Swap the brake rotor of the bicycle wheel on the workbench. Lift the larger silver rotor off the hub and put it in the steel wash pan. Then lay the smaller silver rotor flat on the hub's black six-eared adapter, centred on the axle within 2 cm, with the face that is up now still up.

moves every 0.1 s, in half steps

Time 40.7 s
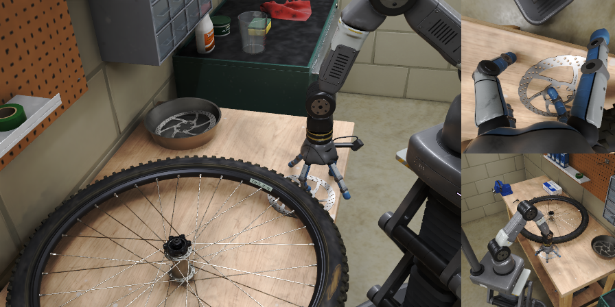C536 R545692486500600500424500435071t500449624i589500614m500533622r413500616e574574481

R499504498i494500504m500495499
R500498500500500500500t500521496i494500504m500487496r501500500
Rt500518496i494500503m500488496
Rt500518495i495500503m500484494
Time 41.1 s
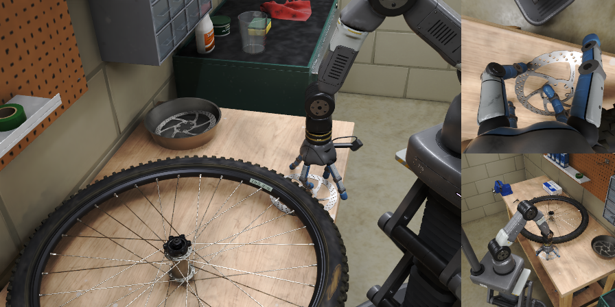C536 R544692486501600501424501435039t500468621i582500619m500521619r418500620e574574481

Rt500514496m500485495r497500498
Rt500511498i496500502
Rt500508498i498500501m500491498
Rt500507499m500493499
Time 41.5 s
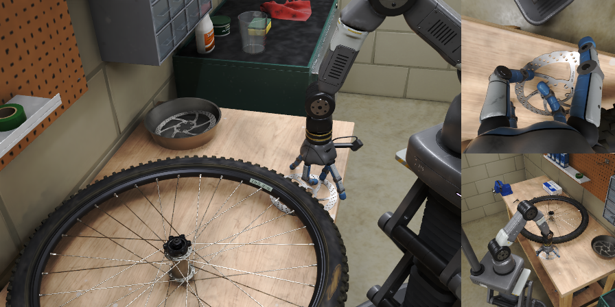C536 R544692486501600501424501435009t500484618i578500621m500506614r418500620e574574481

Rt500496505i518500487m500510509r485500489
Rt500496506m500510509
Rt500500505m500508507
Rt500507502m500500502
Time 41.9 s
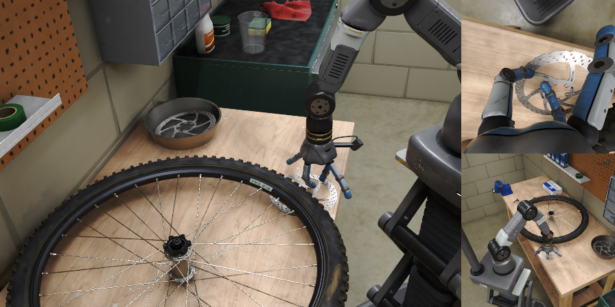C536 R545692486501600501424501435018t500483623i594500610m500514623r406500611e574574481

Rt500509501i503500498m500496501
Rt500509500
Rt500506500m500495500
Rt500505500m500494500
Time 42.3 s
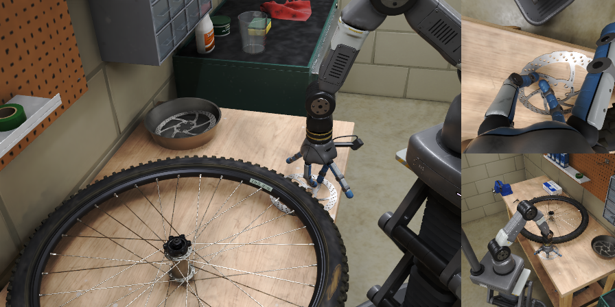C536 R545692486501600501424501435005t500493623i597500608m500510624r405500610e574574481

Rt500497501m500502500
R500498500t500479500m500517500
R500492500t500464498m500527499
R504484501498504501500t500465496
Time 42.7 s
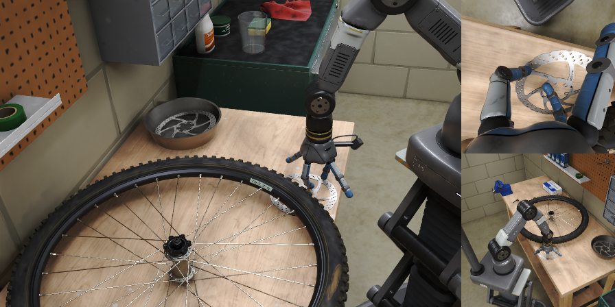C536 R545691486501600501424501435042t500470623i596500608m500525623r405500610e575573481

R506480500499508503500t500484499
R506484500499508503500t500500501
R504488499498508501500t500506502
R504492499
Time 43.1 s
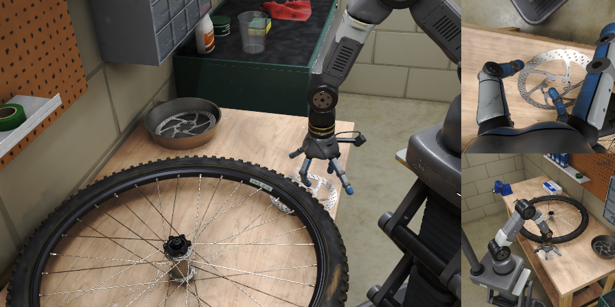C536 R545688486500600499420499440058t500464623i596500608m500535623r405500610e577571481

hold
R501498502
R501498502
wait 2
R503504501
R503508501
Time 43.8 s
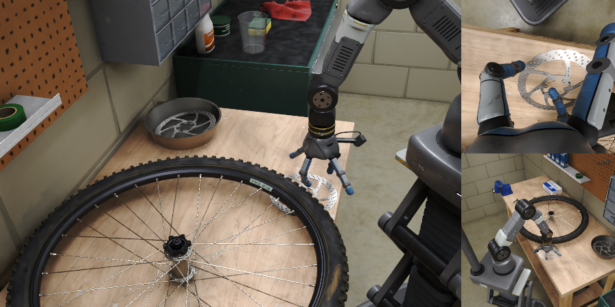C536 R546688486500600499420500440057t500465623i596500608m500535623r405500610e577571481

R500512500
R500514500
R503512501
R503508501
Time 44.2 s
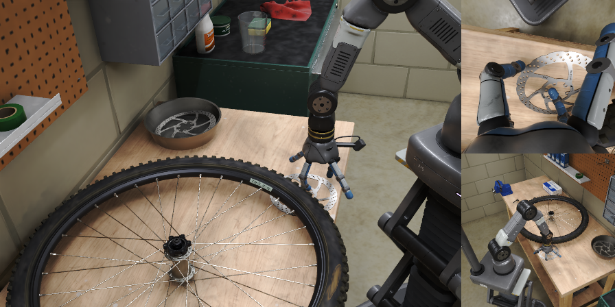C536 R546691486500600499420500440057t500465623i596500608m500535623r405500610e575573481

R503506501
R500504500
hold
Rm500500501
Rm500499500
Rt500506499i498500502m500491499r501500500
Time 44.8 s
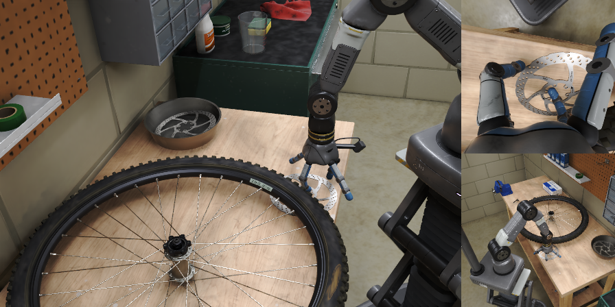C536 R546692485500600499420499440056t500465623i596500608m500534622r405500610e574574481

Rt500511498i495500504m500484496r503500502
Rt500499501i500500499m500502501r498500498
Ri501500499r498500498
R503500501t500492502m500510502r495500495
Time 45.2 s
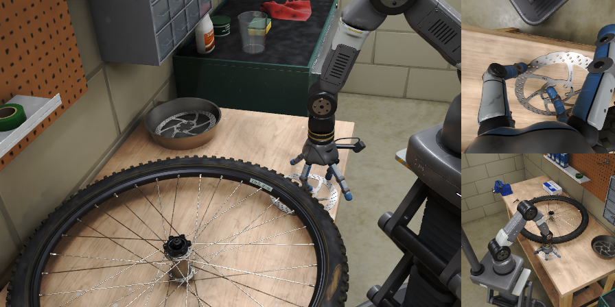C536 R546692486500600499420500440048t500469623i594500610m500530622r408500612e574574481

R503504501t500494501
Rm500505501
Rt500495501m500506501
Rt500495501
Rt500494501m500507501
Rm500507502
hold
Rt500502501m500499502
Rt500503501m500497501
Rt500504500m500496500
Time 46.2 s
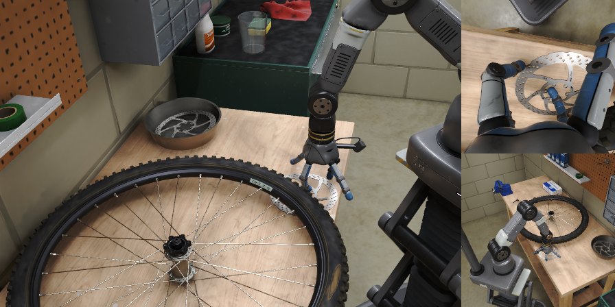C536 R546692486500600499420499440055t500465624i596500609m500533623r408500612e574574481

R501504502t500506500m500495500
R501504502500500500500
Rt500506500m500495500
Rt500506499m500495500
Rt500506499m500495500
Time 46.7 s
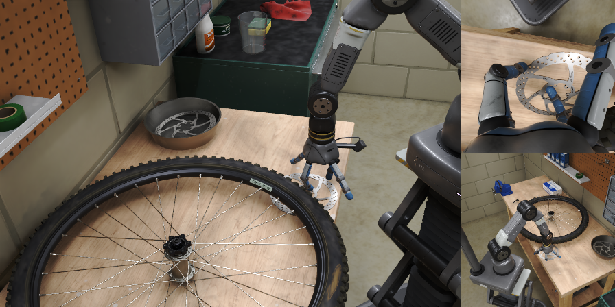C536 R546692486500600500420500440046t500469624i596500609m500529623r408500612e575574481

Rt500506499m500495500
Rt500505500
Rt500502500m500495500
Rt500499500
Rt500501499m500498499
Rt500508497i498500502m500489496r497500498
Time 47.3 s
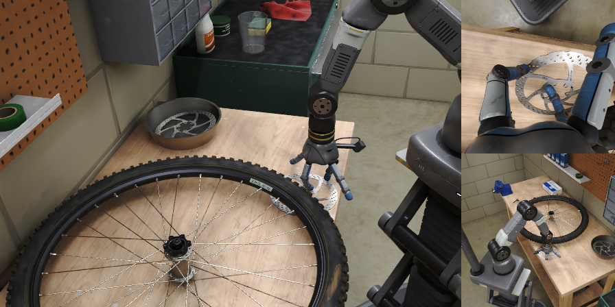C536 R545692486499600499420499440040t500473623i596500609m500526623r408500612e575573481

R503502501t500514495i495500504m500481492r500500499
Rt500518493m500477489r503500502
R503504501i495500504r505500504
Ri495500504r505500504
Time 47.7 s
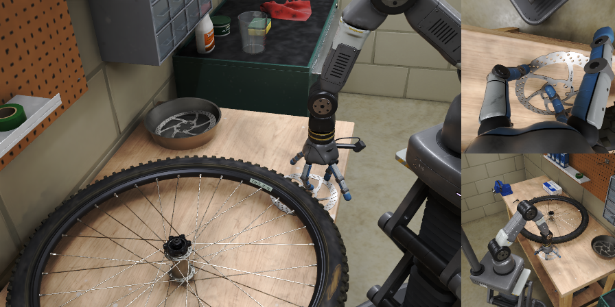C536 R546692486500600499420499440039t500473623i591500613m500526623r409500613e575574481

Ri495500504r506500504
Ri494500504r506500504
Ri494500504r506500504
Rr506500503
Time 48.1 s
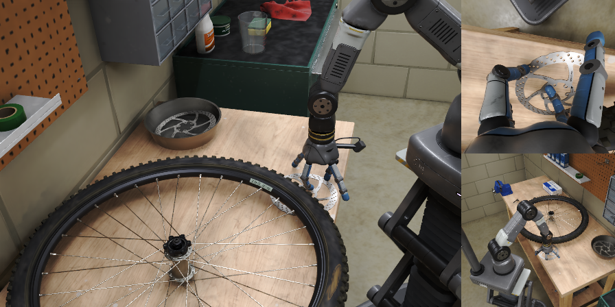C536 R546692486500600499420499440039t500474623i585500617m500526623r416500618e575574481

Ri495500503r505500503
R501498502
Rr504500502
R503498501i498500501r502500501
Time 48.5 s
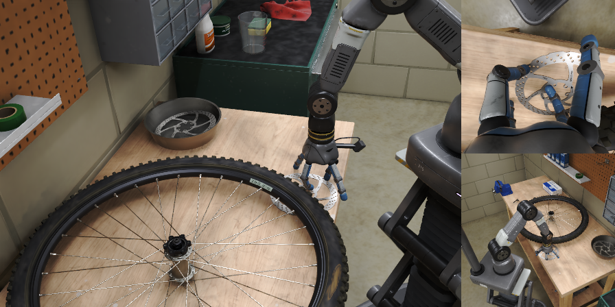C536 R546692486500600499420499440039t500474623i581500620m500526623r422500621e575573481

R506494506
R514490517r501500500
R523488532
R530488545
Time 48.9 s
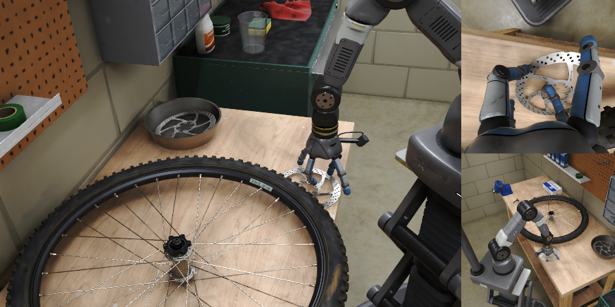C536 R548691489500600499420500440039t500474623i580500620m500526623r423500621e576572484

R533482550i499500501m500476489r502500501
R532474546
R523454532
R512434517i502500499
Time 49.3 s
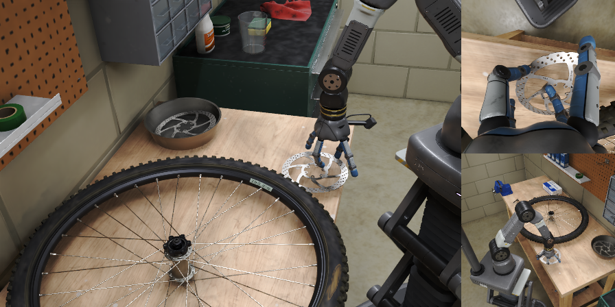C536 R554685499500600499420499440039t500474623i579500621m500527623r425500622e583567488

R506418506
R499414498502500499500i503500498
R484422484503498501500i503500498
R469434468501496504500
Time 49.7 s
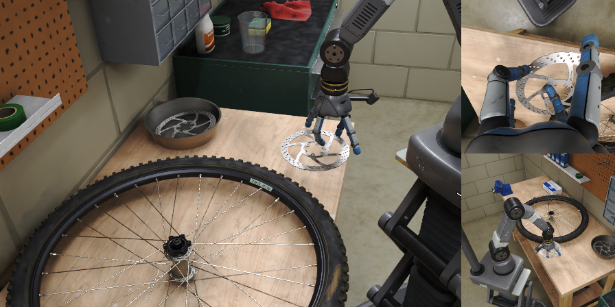C536 R552666497499600501421500439039t500475623i582500619m500527623r425500622e595558483

R449452447500496506500i500500499
R431466432501498508500
R424474424499498511500i498500501
R423476420499500511500i495500503
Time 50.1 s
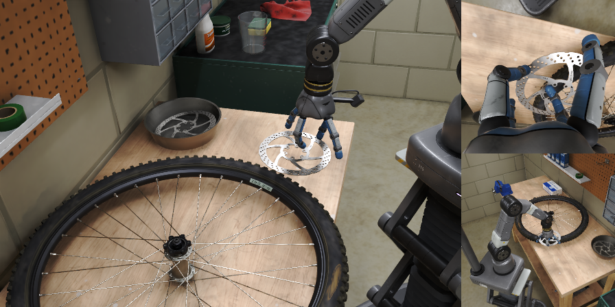C536 R538659482493600501422495437039t500475623i581500619m500527623r425500622e594558477

R423480420497502511500
R421484419496504512500
R421492421494508513500
R421498421494510513500
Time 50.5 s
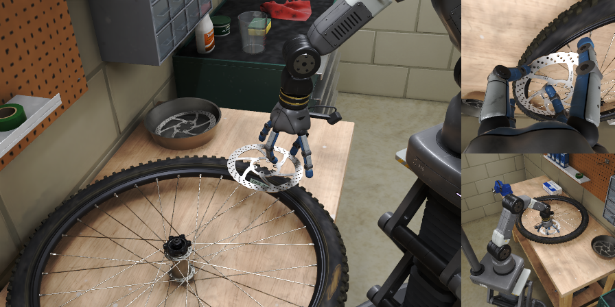C536 R521657464485599499420488441039t500475623i577500622m500527623r425500622e587562470

R421500421492510513500
R421500421492512513500
R419502419490514514500
R421502419489516512500
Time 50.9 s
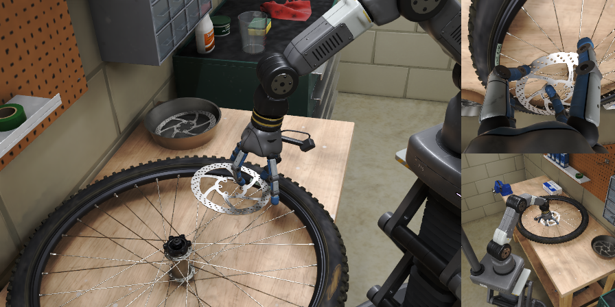C536 R504657446477597496416478450039t500475623i577500622m500527623r425500622e578570463

R421502421489516510500
R419500421487516511500
R423502424487518511500
R428502429487516511500
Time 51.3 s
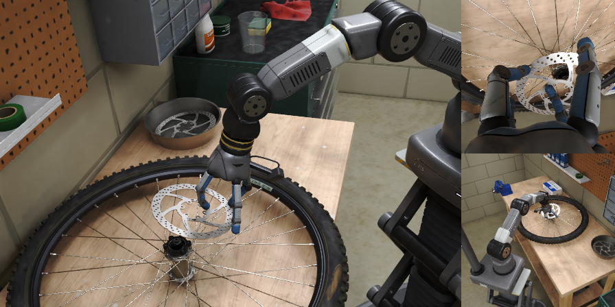C536 R487658428470595491412469463039t500475623i577500622m500527623r425500622e568584455

R444500445490512509500
R464500468494508506500
R483498487495504504500
hold
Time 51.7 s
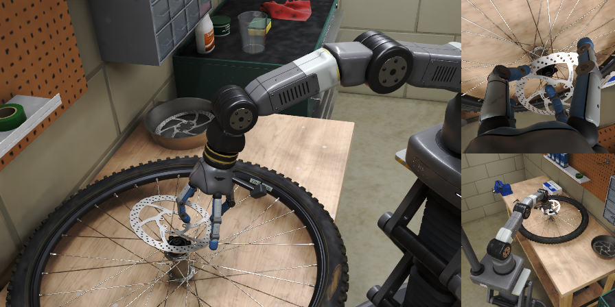C536 R480658421467594488412465469039t500475623i577500622m500527623r425500622e564597451

hold
hold
R501498502
hold
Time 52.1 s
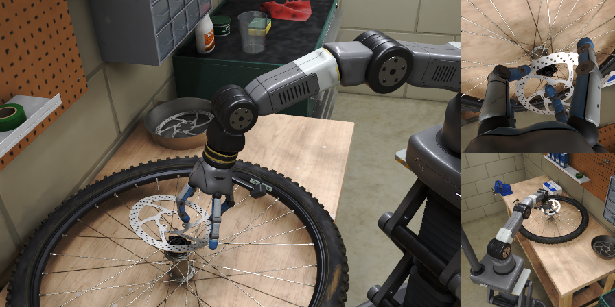C536 R480658421467594488412465469039t500475623i577500622m500527623r425500622e563597451

hold
R503506501
R503516501
R503526501
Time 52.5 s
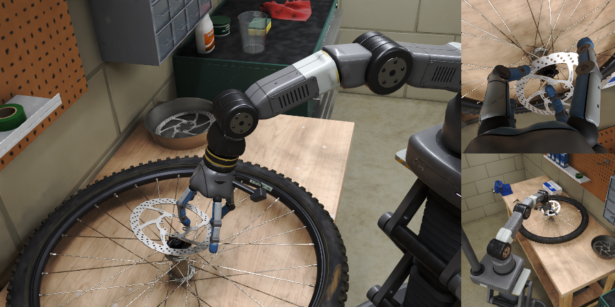C536 R480660421467593488412465469039t500475623i577500622m500527623r425500622e563598451

R503532501
R503530501
R503524501
R503518501
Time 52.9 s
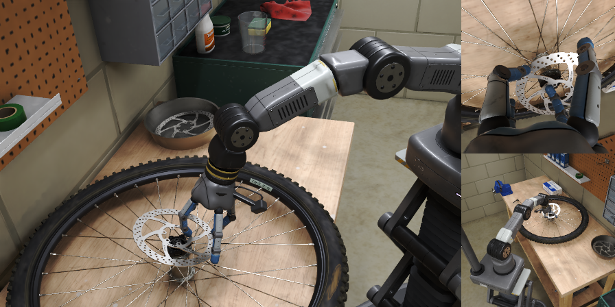C536 R480667421467594488412465469039t500475623i577500622m500527623r425500622e563600451

R501512502
R501506502
R503504501
hold
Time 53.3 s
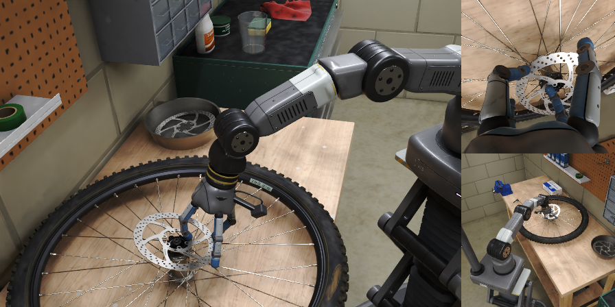C536 R480669421467594488412465469039t500475623i577500622m500527623r425500622e562601451

hold
R501496504
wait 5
R503496501
hold
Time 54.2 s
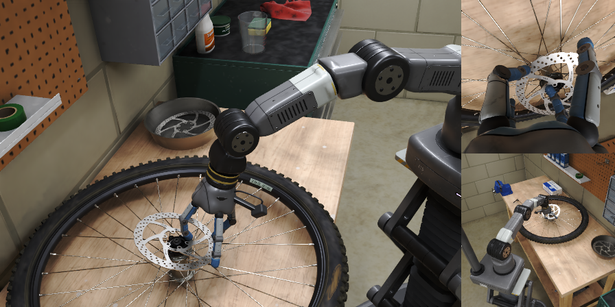C536 R480669421467594488412465469039t500475623i577500622m500527623r425500622e562601451

hold
Rt500516493i501500499r499500500
Rt500510496i506500497m500482493r494500497
Rt500500499i514500492m500496498r486500492
Rt500493500i514500491m500506499r486500491
Rt500492501i510500493m500508500r489500493
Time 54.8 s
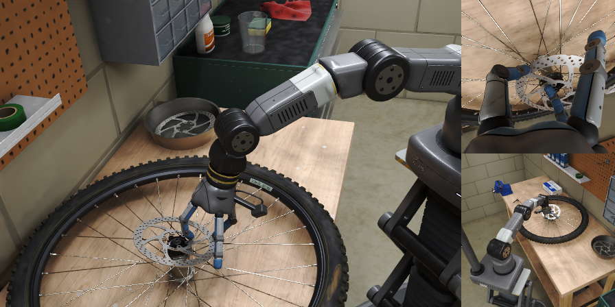C536 R480669421466593488412464469038t500474622i587500616m500525622r414500617e562601451

Rt500491501i507500494m500509501r489500492
Rt500494501i507500494
Rt500497500i505500496
Rt500501500
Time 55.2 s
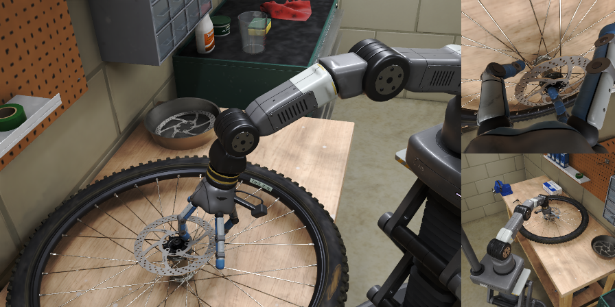C536 R480669421466593488412464469056t500464623i596500609m500533623r404500609e562601451

hold
R503496503
R503492503
R503490503
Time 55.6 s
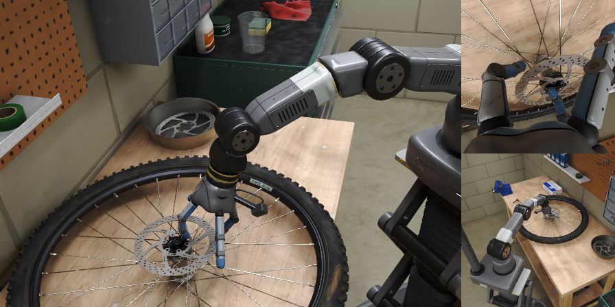C536 R480668421466593488412464469054t500466623i596500608m500533623r404500609e563600451

R505488503
R508484504
R513474506
R520462508
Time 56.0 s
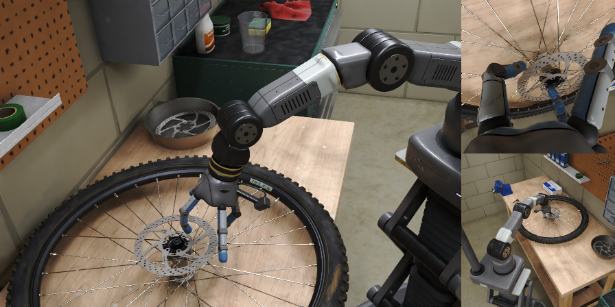C536 R482665422466593488412464469054t500466623i596500609m500533623r404500609e564596451

R529450512
R538442513501500497500
R550440517502500493500
R559440520503500491500
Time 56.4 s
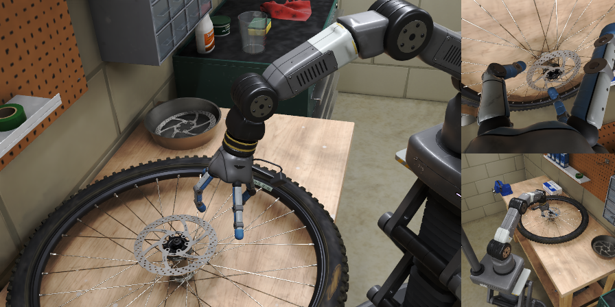C536 R489654424468594489411466469054t500466623i596500609m500533623r404500609e570583453

R564440523503500489500
R564442523503500489500
R551454519503500491500
R533470512
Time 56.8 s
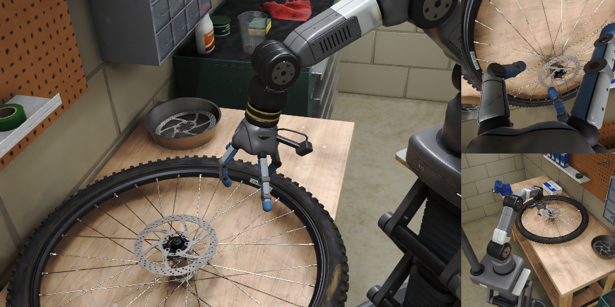C536 R503642429475596491409473468054t500466623i596500609m500533623r404500609e579571456

R515486508
R506494504501500497500
hold
hold
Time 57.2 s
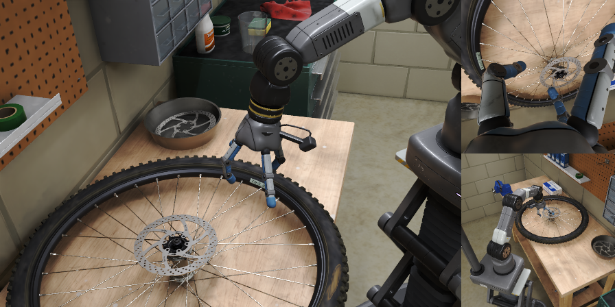C536 R504642430476597492409474468054t500466623i596500609m500533623r404500609e580570457

hold
hold
hold
hold
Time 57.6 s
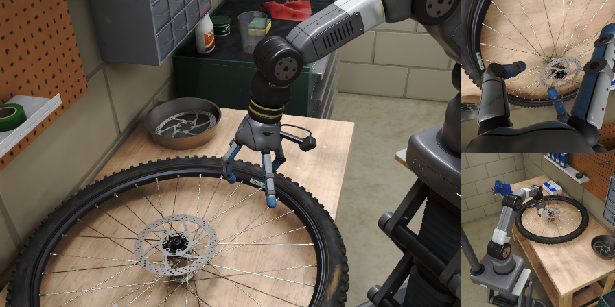C536 R504642430476597492409475468054t500466623i596500609m500533623r404500609e580570457

hold
hold
hold
hold
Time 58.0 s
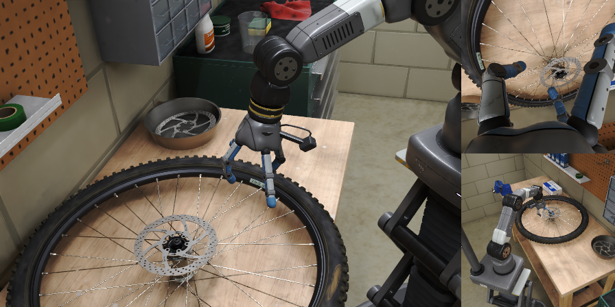C536 R504642430476597492409475468054t500466623i596500609m500533623r404500609e580570457

done
